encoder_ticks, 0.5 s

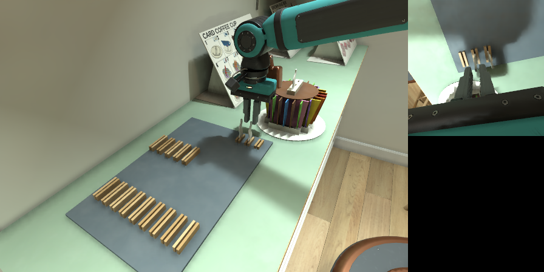R joints 19 -1 108 0 73 84, 598 -189 93, -1 0 -100, 97 -24 0, 14. Camera 502 420 462, 31 -76 -57, -94 -34 -5
2267,2032,3282,2046,2879,3009,14

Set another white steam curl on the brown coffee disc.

2267,2036,3297,2046,2861,3015,0
